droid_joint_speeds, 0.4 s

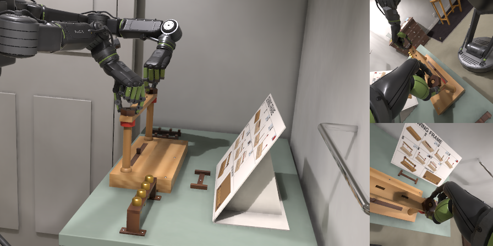R joints 86 23 -91 100 49 -86 88, 530 -42 228, 0 0 -100, 99 -15 0, 19, tips 12 23 124, 17 71 125, 6 45 63, -10 43 56, -22 42 51. L joints 79 46 -75 60 118 -92 -90, 523 287 230, -1 -1 -100, 25 97 -2, 19, tips 19 -24 124, 15 -71 125, 7 -45 63, -10 -43 56, -22 -42 51. Torso joints 461. Base. Camera 867 -1336 547, -13 96 -25, 99 15 7

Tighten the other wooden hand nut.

[0.00, 0.00, 0.00, 0.00, 0.00, 0.00, 0.00, 0.93, -0.043, -0.111, 0.050, -0.015, 0.108, 0.050, 0.000, 0.000, 0.000, 0.000, 0.000, 0.000, 0.000, 0.000, 0.000, -0.01, 0.01, 0.00, 0.00, 0.00, 0.01, 0.01, 0.93, 0.022, 0.107, 0.048, -0.014, -0.117, 0.058, 0.000, 0.000, 0.000, 0.000, 0.000, 0.000, 0.000, 0.000, 0.000, 0.000, 0.000, 0.000, 0.000]
